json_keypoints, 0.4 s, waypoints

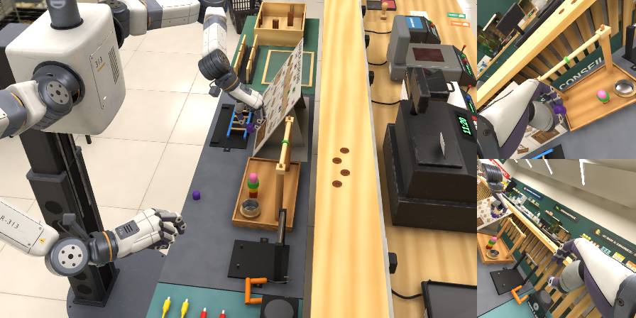R 398 -420 1112, 49 42 -77, 59 49 64, 30, tips 15 24 124, 24 69 125, 7 69 125, -10 41 66, -21 39 60. L 492 133 1014, 0 0 -100, -100 0 0, 15, tips 14 -32 123, 24 -62 125, 5 -62 125, -10 -42 57, -22 -42 51. Camera 659 -1074 1887, -13 76 -64, 99 15 -2
{"right": {"points": [338.8, -470.4, 1204.3, 382.9, -432.8, 1096.1, 412.5, -408.0, 1128.6], "thumb": [14.5, 23.9, 124.3], "index": [24.1, 69.2, 125.2], "middle": [6.6, 69.5, 124.9], "ring": [-9.9, 40.5, 65.8], "little": [-21.0, 38.9, 59.6]}, "left": {"points": [492.3, 132.7, 1133.7, 475.0, 133.1, 1013.6, 509.8, 133.3, 1013.7], "thumb": [14.0, -32.3, 123.3], "index": [24.1, -62.0, 125.0], "middle": [5.4, -62.2, 124.7], "ring": [-10.1, -41.6, 56.7], "little": [-21.7, -41.5, 51.4]}}

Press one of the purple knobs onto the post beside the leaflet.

{"right": {"points": [338.9, -470.0, 1204.1, 382.8, -432.4, 1095.9, 412.5, -407.6, 1128.4], "thumb": [14.7, 24.0, 124.3], "index": [24.1, 69.1, 125.1], "middle": [6.4, 69.0, 124.6], "little": [-20.7, 38.9, 59.8]}, "left": {"points": [590.5, 158.3, 1188.7, 579.0, 158.2, 1068.7, 600.5, 158.1, 1068.6], "thumb": [16.1, -51.2, 116.4], "index": [22.1, -52.0, 122.0], "middle": [5.3, -52.3, 120.7], "ring": [-10.1, -43.7, 55.5], "little": [-21.2, -41.3, 51.6]}}
